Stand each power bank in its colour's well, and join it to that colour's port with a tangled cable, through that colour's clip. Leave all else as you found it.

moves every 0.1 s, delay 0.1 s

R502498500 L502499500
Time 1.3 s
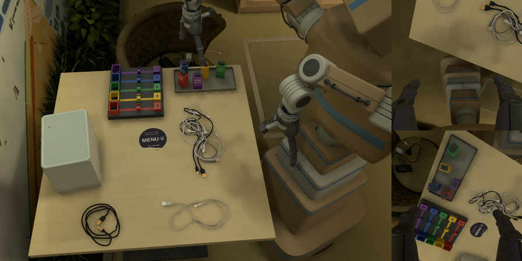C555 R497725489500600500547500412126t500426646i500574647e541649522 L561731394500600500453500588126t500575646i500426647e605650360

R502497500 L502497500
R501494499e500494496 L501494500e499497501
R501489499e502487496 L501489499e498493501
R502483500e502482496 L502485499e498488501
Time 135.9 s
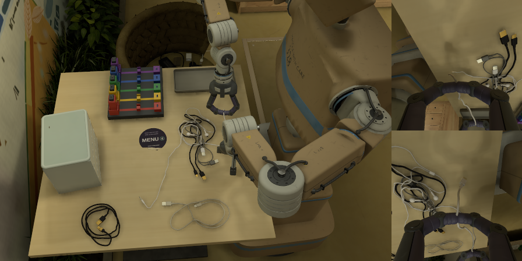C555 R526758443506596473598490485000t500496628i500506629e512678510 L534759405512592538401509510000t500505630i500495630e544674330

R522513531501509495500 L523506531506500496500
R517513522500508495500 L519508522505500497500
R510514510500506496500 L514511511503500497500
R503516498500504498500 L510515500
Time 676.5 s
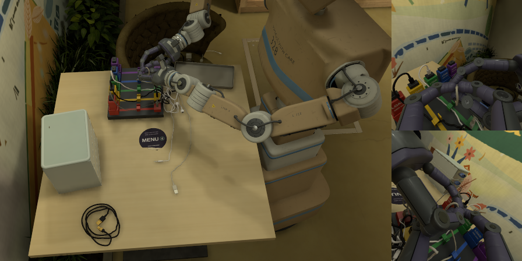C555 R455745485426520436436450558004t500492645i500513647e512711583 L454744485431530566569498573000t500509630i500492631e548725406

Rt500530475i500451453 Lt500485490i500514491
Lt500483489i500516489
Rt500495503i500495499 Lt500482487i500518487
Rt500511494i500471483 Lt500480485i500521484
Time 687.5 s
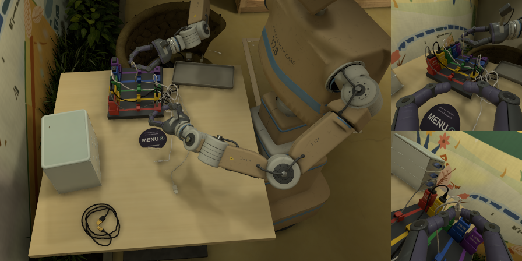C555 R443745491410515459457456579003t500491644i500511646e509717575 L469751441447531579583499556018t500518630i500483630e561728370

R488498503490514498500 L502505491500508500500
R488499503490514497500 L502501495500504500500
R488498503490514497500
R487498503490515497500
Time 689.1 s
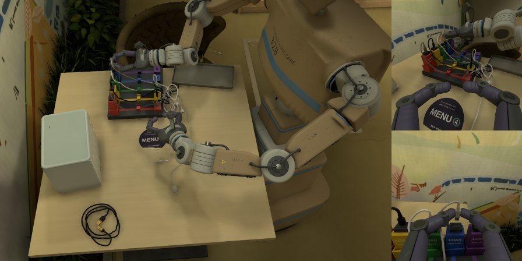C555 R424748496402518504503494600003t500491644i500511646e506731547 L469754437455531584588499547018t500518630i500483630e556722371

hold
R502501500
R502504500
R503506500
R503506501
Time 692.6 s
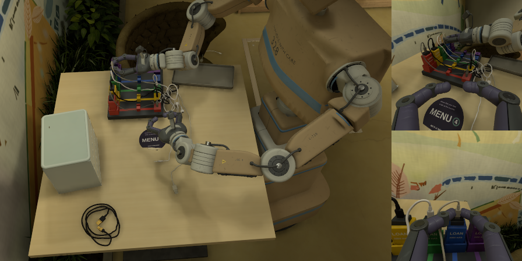C555 R424753496402517504503494600003t500492644i500511646e507733547 L469754437455531584588499547018t500518630i500483630e556722372

R502509501
R503510500
hold
R502507500
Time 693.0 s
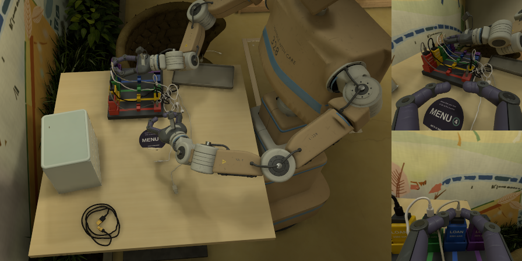C555 R424754496402517504503494600003t500492643i500511646e508734546 L469754437455531584588499547018t500518630i500483630e556722372

hold
hold
hold
Re496495500
Re491486501
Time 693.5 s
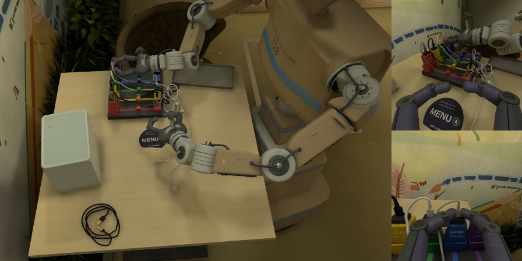C555 R424754496401517504503494600003t500492643i500512646e508734546 L469754437455531584588499547018t500518630i500483630e556722372

Re490483501
Re490482501
Re490482500
Rt500528482i500455466e492484500
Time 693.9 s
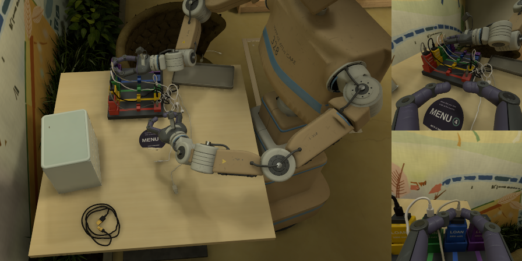C555 R423754496401517504503495600003t500492643i500512646e503726547 L469754437455531584588499547018t500518630i500483630e556722372

R503505501t500510495i500481492
R502503501t500499500i500501500e497495500
R502500501t500498500i500501500
R502498501
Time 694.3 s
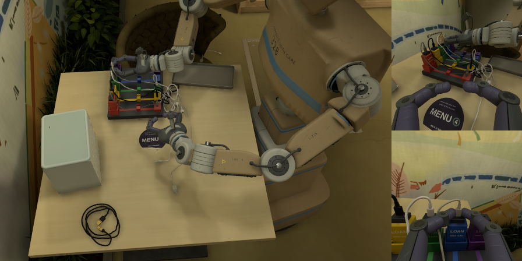C555 R424754496402517504503494600007t500491643i500514647e500720547 L469754437455531584588499547018t500518630i500483630e556722372

R504497501
R506496500
R510495499i500498499
R514494499
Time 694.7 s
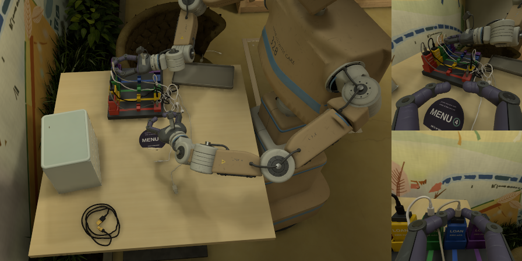C555 R425754496402518504503494600009t500489644i500515647e499719548 L469754437455531584588499547018t500518630i500483630e556722371

R519491499t500501500
R524488499i500500499e490472481
R529485499500500498500t500498501i500501500e488455476
R532480502500501496500t500497502e491448487
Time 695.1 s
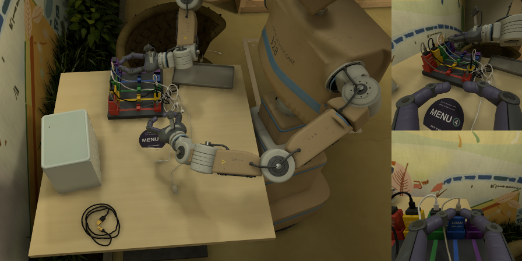C555 R433750495402519503502494600007t500490644i500513646e496711542 L469754437455531584588499547018t500518630i500483630e556722371

R536477507500502492500t500496502e497458510
R539477509500502488500e501477526
R538478508500502485500t500498501e502497533
R533481508500501485500e503508532
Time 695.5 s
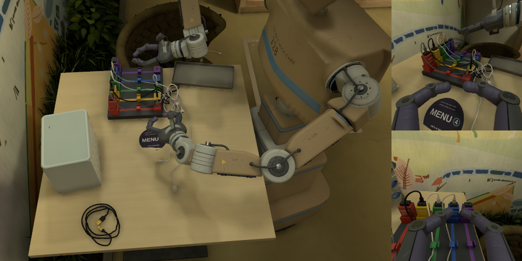C555 R448742497405532505503494600011t500486646i500514646e494691543 L469754437455531584588499547018t500518630i500483630e556722371

R525485507500501489500e503511523
R517489504500501493500
R509494502
R504497500500500499500
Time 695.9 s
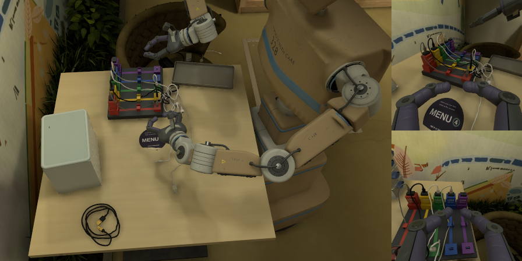C555 R457737500411546505503494600012t500485646i500514646e495693553 L469754437455531584588499547018t500518630i500483630e556722371

hold
R501499500
L502498499t500499500
L504497493496500499500t500495498i500507497
L507494486492501497500t500497500i500503500
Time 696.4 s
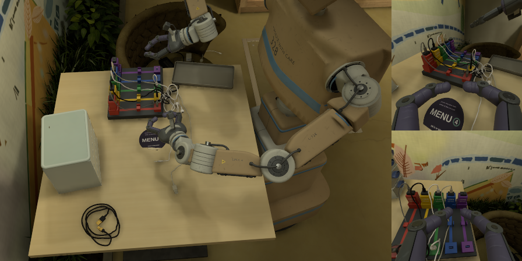C555 R457737500412546506503494600012t500485646i500514646e495693554 L469754437455531584588499547018t500518630i500483630e556722371

L510490476486502494500t500494497i500510495
L513489466480503492500t500502501i500499501
L514491459476504491500t500501501
L514497457475505489500i500496503
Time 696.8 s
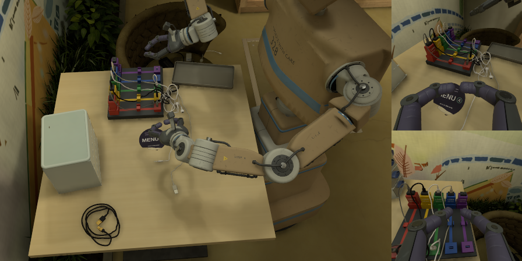C555 R457737500412546506503494600012t500485646i500514646e495693554 L472751426460550577589502545006t500513628i500490628e556712365

L512507459474505488500
L511515462474505488500e476459533
L510520466476505489500e475469543
L508522470479504490500e476485554
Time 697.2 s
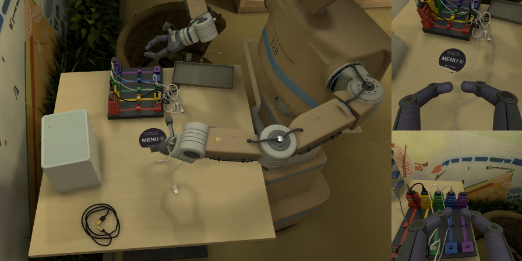C555 R457737499412546506503494600012t500485646i500514646e495693554 L477756408475581554593504537012t500515630i500486630e549693371

L506522471480504491500e481498552
L505522471481504493500
L506522474484504494500
L506518480490503495500
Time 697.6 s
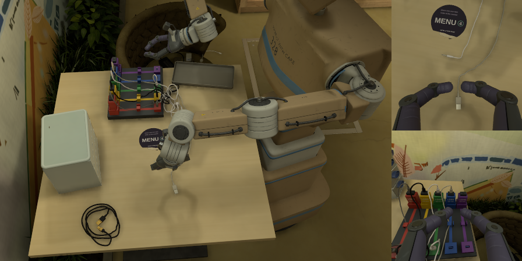C555 R457737500412546506503494600012t500485646i500514646e495693554 L479766394489595530595501531012t500515630i500486631e542690389

L505511488495501498500
L504505495498500500500
hold
hold
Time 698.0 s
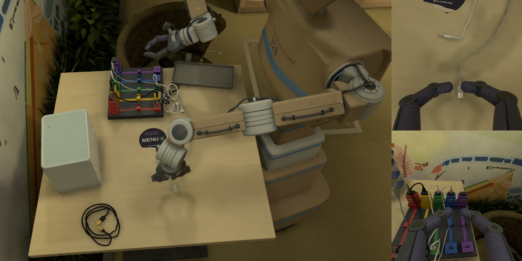C555 R457737500412546506503494600012t500485646i500514646e495693554 L480772387494598521596500528012t500515630i500486631e541695392

hold
hold
L504498501
L505499501
hold
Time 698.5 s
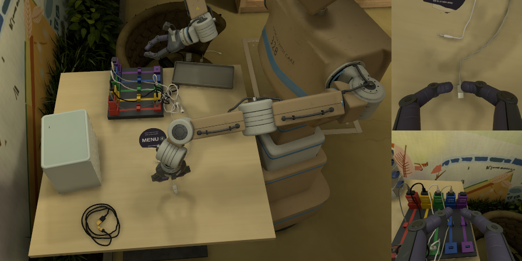C555 R457737500412546506503494600012t500485646i500514646e495693554 L480772388494598520596500528012t500515630i500486631e541694392

hold
hold
L505503500t500498500i500501500
L506508501499501500500
L506513502t500499500
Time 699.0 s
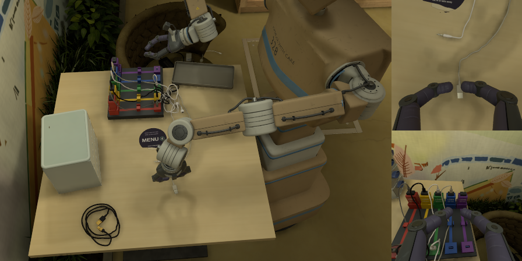C555 R457737500412546506503494600012t500485646i500514646e495693554 L480773388494598520596500528011t500514630i500486631e542695391

L506515502
L506514502
L504510501
L503507500
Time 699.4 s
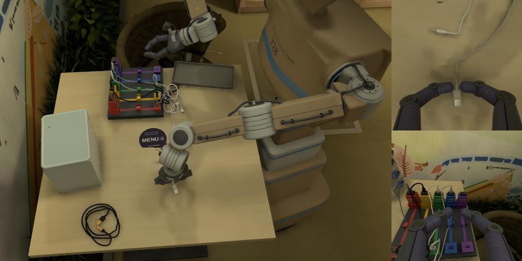C555 R457737500412546506503494600012t500485646i500514646e495693554 L482780388494598520596500527009t500513630i500487630e542698392

L503504500
hold
hold
L504499501
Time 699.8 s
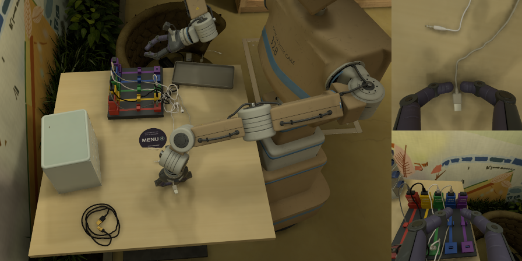C555 R457737500412546506503494600012t500485646i500514646e495693554 L481782388494598520596500527009t500513630i500487630e542700392

hold
hold
Lt500496500i500505500
hold
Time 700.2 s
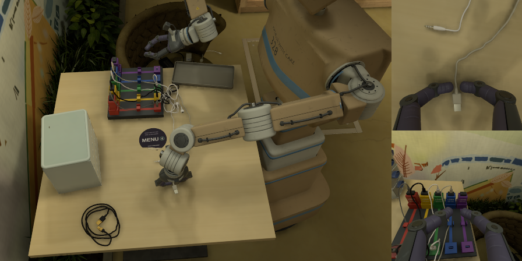C555 R457737500412546506503494600012t500485646i500514646e495693554 L482782388494598519596500527009t500513630i500487630e542700392

Lt500496500
Lt500497500i500505500
Lt500502500i500500501
Lt500493495i500513492
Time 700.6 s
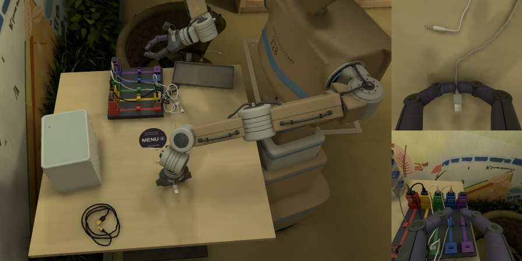C555 R457737500412546506503494600012t500485646i500514646e495693554 L482782388494598519596500527000t500509630i500492631e542700392

Lt500484488i500525480
Lt500478482i500531470
L503498500t500481486i500528476
Lt500484489i500524481
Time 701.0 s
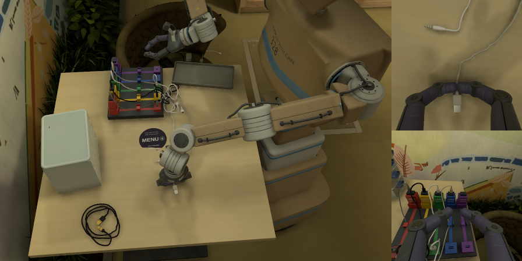C555 R457737500412546506503494600012t500485646i500514646e495693554 L482783388494598519596500527000t500507628i500494629e542700392

Lt500488492i500520486
Lt500490494i500517489
hold
hold
L507493502500502500500
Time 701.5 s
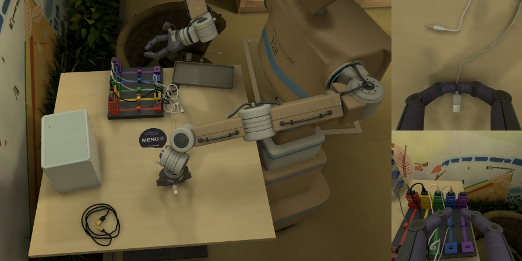C555 R457737500412546506503494600012t500485646i500514646e495693554 L482782388494598519596500527000t500507629i500494630e542700392

L513488503500503500500
L522487506500504500500t500488492i500519487e505482473
L529486508500506499500e514479457
L534486509501508500500t500485488i500524481
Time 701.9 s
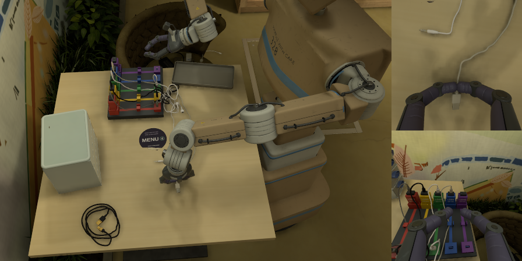C555 R457737500412546505503494600012t500485646i500514646e495693554 L486780390495598519597500524000t500507630i500494630e543695386

L541491511502508502500t500482486i500526477
L543494513503507505500t500480484i500530473
L542498518507505511500t500478481i500532469
L540500522511504518500
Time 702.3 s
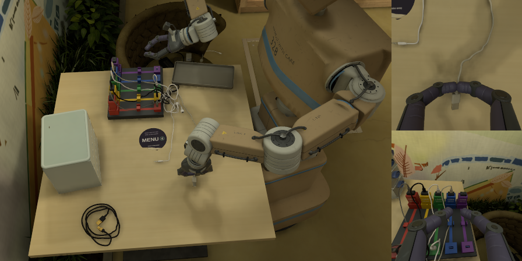C555 R457737500412546505503494600012t500485646i500514646e495693554 L501775394493597521599504513000t500507630i500494630e555692361

L538501525513503523500t500479482i500531471
L534501528513503522500t500481485i500529475
L528501529509505514500t500483487i500526479
L520503529502506502500
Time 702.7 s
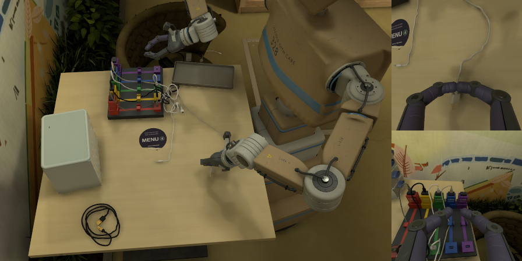C555 R458737499412546506503494600012t500485646i500514646e495693554 L516775404466586537594532511000t500507630i500494631e579702342

L510506530494508489500
L504506529488510480500t500485489i500523482
L501507527485510478500t500487491i500520485e433479551
L501507525486508481500t500485489i500524482e443481555
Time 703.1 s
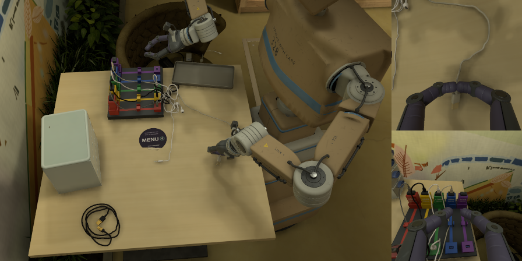C555 R457737499412546506503494600012t500485646i500514646e495693554 L522778415480592535598522497000t500507630i500494631e567701350

L502507519490506487500t500483487i500526479e462490544
L502506512495504493500t500485489i500523482
L501503505498502497500t500488492i500519487
Lt500490493i500517489
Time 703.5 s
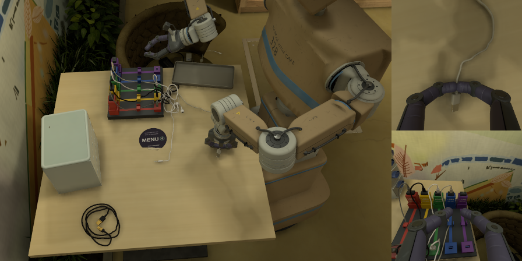C555 R457737500412546505503494600012t500485646i500514646e495693554 L523781423501598521599502487000t500507630i500494631e551696368

L502500500
Lt500489492i500517488
hold
Lt500496496i500508493
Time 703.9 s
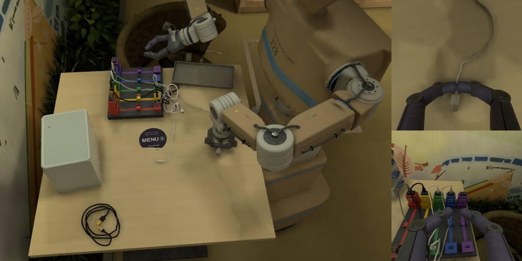C555 R457737500412546506503494600012t500485646i500514646e495693554 L523782424503598520599500486000t500507630i500494631e550696369

Lt500507500i500495498
Lt500512500i500488500
Lt500513501i500486501
Lt500508500i500490501
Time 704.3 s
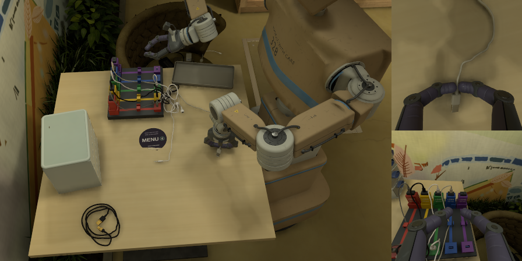C555 R457737500412546506503494600012t500485646i500514646e495693554 L523782424503598520599500486006t500513630i500490629e550696369

Lt500502500i500496500
hold
hold
hold
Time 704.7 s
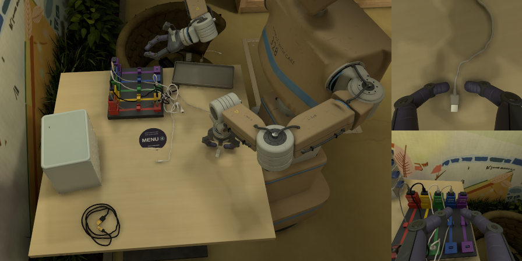C555 R457737500412546506503494600012t500485646i500514646e495693554 L523782424503598520599500486022t500520630i500481631e550696369

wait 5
L501497500
L501493500
L501488500
L501482499
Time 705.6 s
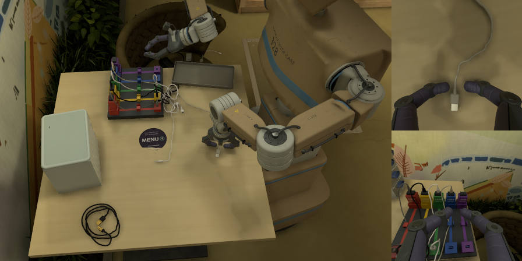C555 R457737500412546506503494600012t500485646i500514646e495693554 L523781424503598520599500486022t500520630i500481631e550696369

L501476498502502502500
L501473494505505504500
L501474489509511507500
L500478484513515511500
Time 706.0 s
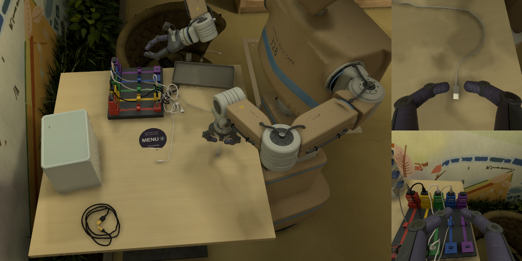C555 R457737500412546505503494600012t500485646i500514646e495693554 L522771423501597524598504482022t500520630i500481631e553691365

L500482480516518514500
L500485478518520517500
L500485478518520520500e546508467
L500485478517519522500
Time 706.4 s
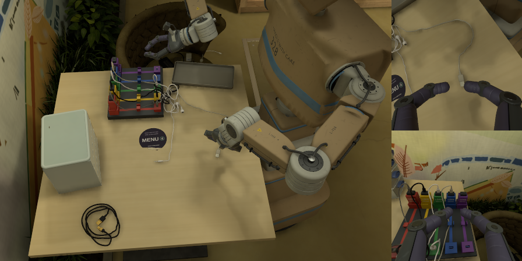C555 R457737499412546505503494600012t500485646i500514646e495693554 L522763415491588546588529461022t500520630i500481631e568692348

L499486479515517523500
L499487479515516524500
L499486478515515526500
L499486478514514527500
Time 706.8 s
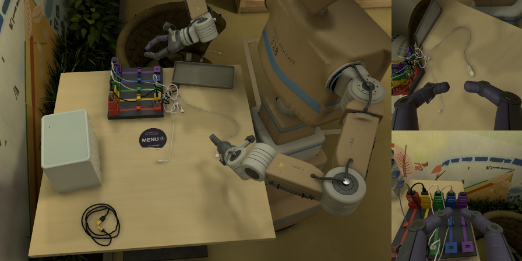C555 R457737499412546506503494600012t500485646i500514646e495693554 L520757406480569570560565453022t500520630i500481631e586696338

L500487481512512526500
L500489484510509524500
L499491488508506518500
L500494493505503511500
